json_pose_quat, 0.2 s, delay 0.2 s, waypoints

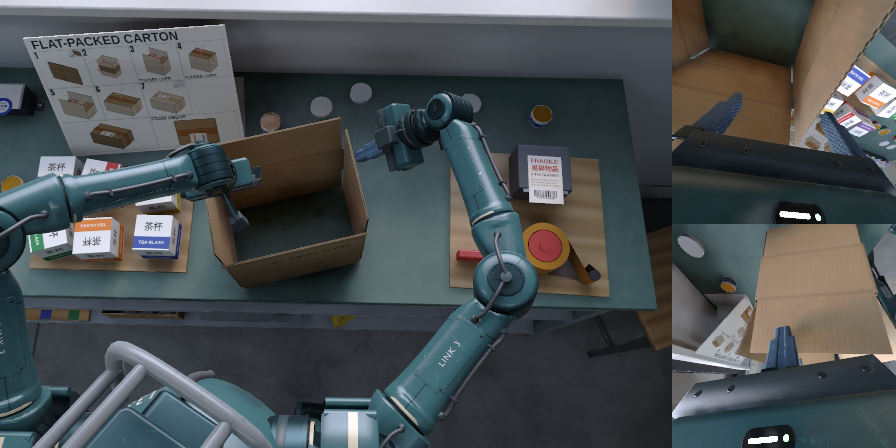R 574 -239 283, -2 64 -77, -95 -24 -18, 0. L 501 16 293, 23 8 -97, -26 96 2, 110. Base. Camera 124 -194 1265, 30 0 -95, 2 -100 0
{"right": {"position": [0.574, -0.239, 0.283], "rotation": [0.270, -0.761, 0.552, 0.207], "gripper": 0.000}, "left": {"position": [0.501, 0.016, 0.293], "rotation": [0.121, -0.131, 0.984, 0.024], "gripper": 0.110}, "base": [0.000, 0.000, 0.000]}

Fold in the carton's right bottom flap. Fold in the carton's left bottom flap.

{"right": {"position": [0.569, -0.217, 0.280], "rotation": [0.273, -0.757, 0.559, 0.201]}, "left": {"position": [0.508, -0.013, 0.291], "rotation": [0.121, -0.115, 0.986, 0.021], "gripper": 0.109}}
